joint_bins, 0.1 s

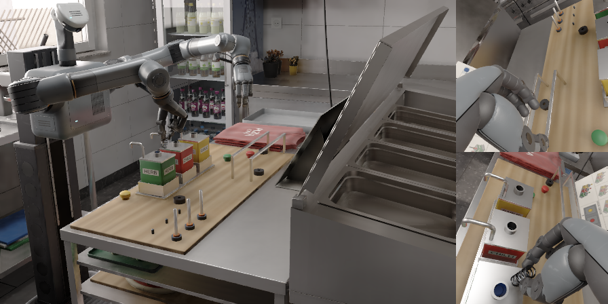R joints 82 70 -63 105 115 -73 -13, 539 -121 199, -20 -12 -97, 33 93 -18, 3, tips 16 32 123, 25 59 125, 6 45 63, -14 43 56. L joints 83 80 -66 92 118 -66 -25, 624 255 241, -1 0 -100, -57 82 0, 36, tips 17 -21 124, 26 -73 124, 6 -73 124, -13 -40 67. Torso joints 632. Base. Camera 1389 -1451 649, -41 86 -31, 90 43 -2

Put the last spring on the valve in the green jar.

128 129 128 129 128 128 128 0 128 128 128 128 128 128 128 128 128 128 128 128 128 128 128 128 128 128 128 95 128 128 128 128 128 128 128 128 128 128 128 128 128 128 128 128
